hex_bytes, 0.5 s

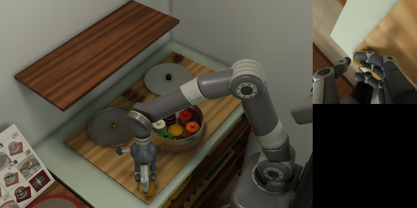R -91 1251 788, 1 95 -32, -2 32 95, 31, tips 0 -53 178, 30 -17 152, 0 1 169, -30 -16 152. Base. Camera 1321, -3 73 69, 100 4 0

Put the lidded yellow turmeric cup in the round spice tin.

804830842800800800DE680081B7FA8008008008007F2801800800800800800800
